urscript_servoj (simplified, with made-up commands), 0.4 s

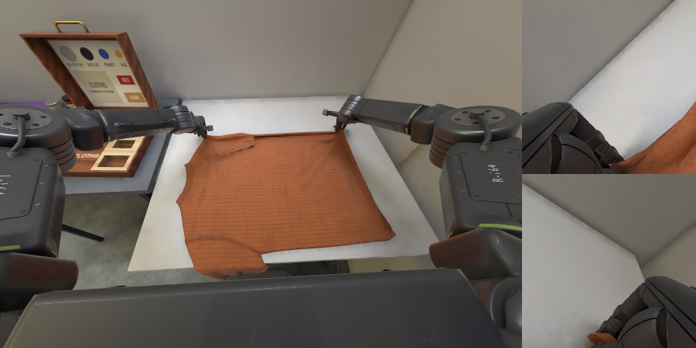R joints 88 39 -117 61 -125 43 -102, 693 -364 810, 9 -5 -100, 87 -48 10, 0, tips 13 28 105, 17 41 105, 3 40 106, -10 38 102, -24 75 92. L joints 92 33 -121 76 51 -36 74, 674 202 812, 10 0 -100, -100 0 -10, 0, tips 12 -30 105, 17 -42 105, 3 -36 104, -11 -38 102, -23 -40 92. Torso joints 664. Base. Head -3 56. Camera 126 -4 1322, 55 -3 -83, -5 -100 0
right: servoj([1.5278, 0.6790, -2.0439, 1.0675, -2.1764, 0.7576, -1.7767])
right: rq_move(255)
right: set_thumb([0.013, 0.028, 0.105])
right: set_index([0.017, 0.041, 0.105])
right: set_middle([0.003, 0.040, 0.106])
right: set_ring([-0.010, 0.038, 0.102])
right: set_little([-0.024, 0.075, 0.092])
left: servoj([1.5976, 0.5833, -2.1110, 1.3263, 0.8955, -0.6224, 1.2858])
left: rq_move(255)
left: set_thumb([0.012, -0.030, 0.105])
left: set_index([0.017, -0.042, 0.105])
left: set_middle([0.003, -0.036, 0.104])
left: set_ring([-0.011, -0.038, 0.102])
left: set_little([-0.023, -0.040, 0.092])
set_torso([0.664])
set_base([0.000, 0.000, 0.0000])
set_head([-0.0517, 0.9792])

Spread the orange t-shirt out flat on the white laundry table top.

right: servoj([1.5277, 0.6787, -2.0444, 1.0668, -2.1781, 0.7568, -1.7766])
right: rq_move(235)
right: set_thumb([0.013, 0.024, 0.104])
right: set_index([0.018, 0.055, 0.107])
right: set_middle([0.003, 0.056, 0.106])
right: set_ring([-0.012, 0.057, 0.103])
right: set_little([-0.023, 0.073, 0.092])
left: servoj([1.5963, 0.5825, -2.1108, 1.3242, 0.8948, -0.6216, 1.2855])
left: rq_move(236)
left: set_thumb([0.013, -0.024, 0.104])
left: set_index([0.018, -0.055, 0.107])
left: set_middle([0.003, -0.056, 0.106])
left: set_ring([-0.012, -0.057, 0.104])
left: set_little([-0.026, -0.058, 0.094])
